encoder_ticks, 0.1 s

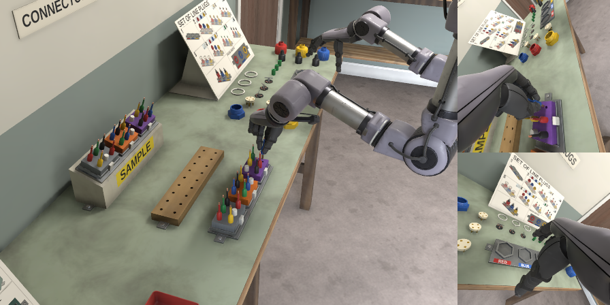R joints 0 -10 110 -11 -60 2, 514 -233 142, 23 0 -97, 97 -10 23, 96, tips 15 -12 123, 26 105 124, 5 106 125, -16 106 122, -40 102 103. L joints -3 5 111 23 -73 -47, 453 250 76, 15 15 -98, -71 71 0, 2, tips 15 -40 124, 21 -57 125, 5 -57 125, -12 -42 56, -28 -39 51. Torso joints 547. Base. Camera -78 1185 786, 47 -68 -56, -82 -57 0
2048,1931,3300,1919,1370,2074,96,15,-12,123,26,105,124,5,106,125,-16,106,122,-40,102,103,2010,2106,3307,2312,1219,1510,2,15,-40,124,21,-57,125,5,-57,125,-12,-42,56,-28,-39,51,547,0,0,2048

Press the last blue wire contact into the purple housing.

2049,1931,3300,1919,1370,2074,96,15,-12,123,26,105,124,5,106,125,-16,106,122,-40,102,103,2008,2105,3293,2312,1233,1504,0,20,-73,106,19,-39,117,5,-41,116,-12,-42,56,-27,-39,52,547,0,0,2048
